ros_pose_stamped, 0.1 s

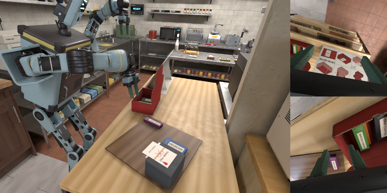R 523 -51 121, 24 -10 -96, 34 94 -1, 44. L 314 415 418, 8 -9 -99, 8 99 -9, 110. Base. Camera 739 -872 559, -16 87 -47, 98 20 4
right_pose: {position: {x: 0.5235, y: -0.0510, z: 0.1206}, orientation: {x: 0.171, y: 0.976, z: -0.028, w: 0.130}}
right_gripper: {position: 0.0442}
left_pose: {position: {x: 0.3143, y: 0.4151, z: 0.4184}, orientation: {x: 0.037, y: 0.998, z: -0.045, w: 0.040}}
left_gripper: {position: 0.1100}
base: {forward: 0.0000, left: 0.0000, turn_left: 0.000}

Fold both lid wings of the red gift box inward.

right_pose: {position: {x: 0.5231, y: -0.0510, z: 0.1201}, orientation: {x: 0.172, y: 0.976, z: -0.029, w: 0.130}}
left_pose: {position: {x: 0.3106, y: 0.4347, z: 0.4063}, orientation: {x: 0.067, y: 0.993, z: -0.071, w: 0.063}}
base: {forward: 0.0001, left: -0.0001, turn_left: 0.000}
